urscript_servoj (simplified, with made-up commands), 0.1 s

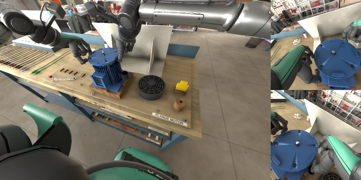R joints 112 -2 -91 80 76 -60 76, 473 253 184, -12 30 -95, 93 36 0, 23, tips 12 22 105, 16 75 108, 7 44 67, -10 42 59, -22 40 54. L joints 132 109 -102 130 80 -74 52, 416 379 186, 12 -31 -94, -93 -38 1, 24, tips 14 -20 106, 16 -74 108, 6 -43 74, -10 -40 66, -21 -39 60. Torso joints 227. Base. Head 21 43. Camera 139 30 411, 58 26 -77, 36 -93 -5
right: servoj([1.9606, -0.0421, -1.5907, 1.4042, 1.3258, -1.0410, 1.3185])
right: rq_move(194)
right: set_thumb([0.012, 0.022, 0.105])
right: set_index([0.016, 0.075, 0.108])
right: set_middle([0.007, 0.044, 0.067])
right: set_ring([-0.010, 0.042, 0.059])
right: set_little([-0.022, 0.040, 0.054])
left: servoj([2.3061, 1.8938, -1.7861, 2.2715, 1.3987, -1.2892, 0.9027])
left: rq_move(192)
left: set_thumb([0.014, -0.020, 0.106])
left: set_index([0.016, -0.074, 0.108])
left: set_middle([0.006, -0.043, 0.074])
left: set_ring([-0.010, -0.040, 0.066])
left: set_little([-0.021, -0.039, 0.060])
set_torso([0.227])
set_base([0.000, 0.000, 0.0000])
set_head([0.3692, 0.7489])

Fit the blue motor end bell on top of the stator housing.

right: servoj([1.9540, -0.0544, -1.5976, 1.4117, 1.3121, -1.0275, 1.3269])
right: rq_move(202)
right: set_thumb([0.017, 0.022, 0.106])
right: set_index([0.017, 0.070, 0.107])
right: set_ring([-0.011, 0.042, 0.059])
left: servoj([2.2930, 1.8906, -1.7962, 2.2858, 1.3836, -1.2699, 0.9167])
left: rq_move(231)
left: set_thumb([0.021, -0.024, 0.106])
left: set_index([0.017, -0.071, 0.107])
set_base([0.000, 0.000, 0.0001])
